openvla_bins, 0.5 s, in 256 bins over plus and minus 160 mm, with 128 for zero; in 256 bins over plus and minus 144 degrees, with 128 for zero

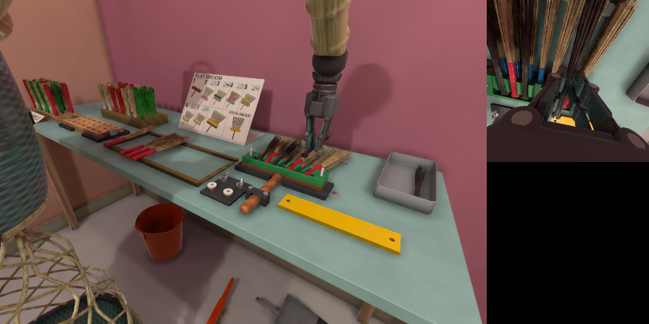R 217 -59 684, -2 89 45, 83 27 -49, 16. Base. Camera 355, 2 -89 -45

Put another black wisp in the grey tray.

219 145 101 128 129 129 29 128 128 128
